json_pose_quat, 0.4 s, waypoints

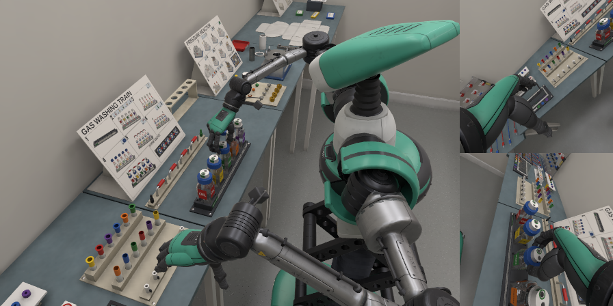R 453 -183 127, -1 0 -100, 59 81 -1, 41, tips 14 19 124, 24 75 125, 5 75 125, -10 42 56, -22 42 51. L 377 433 298, -1 0 -100, -94 34 1, 96, tips 15 12 123, 21 -106 124, 4 -106 125, -13 -107 122, -28 -104 102. Base. Camera 231 827 908, 15 -77 -62, -98 -18 -2
{"right": {"position": [0.453, -0.183, 0.127], "rotation": [0.006, -0.309, -0.951, 0.001], "gripper": 0.041, "thumb": [0.014, 0.019, 0.124], "index": [0.024, 0.075, 0.125], "middle": [0.005, 0.075, 0.125], "ring": [-0.010, 0.042, 0.056], "little": [-0.022, 0.042, 0.051]}, "left": {"position": [0.377, 0.433, 0.298], "rotation": [0.005, 0.575, -0.818, -0.001], "gripper": 0.096, "thumb": [0.015, 0.012, 0.123], "index": [0.021, -0.106, 0.124], "middle": [0.004, -0.106, 0.125], "ring": [-0.013, -0.107, 0.122], "little": [-0.028, -0.104, 0.102]}, "base": [0.000, 0.000, 0.000]}

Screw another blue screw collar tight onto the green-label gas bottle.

{"right": {"position": [0.452, -0.182, 0.127], "rotation": [0.004, -0.615, -0.789, 0.004], "gripper": 0.026, "thumb": [0.017, 0.050, 0.115], "index": [0.022, 0.058, 0.121], "middle": [0.006, 0.059, 0.120], "ring": [-0.011, 0.042, 0.057], "little": [-0.021, 0.041, 0.052]}, "left": {"position": [0.378, 0.433, 0.298]}}
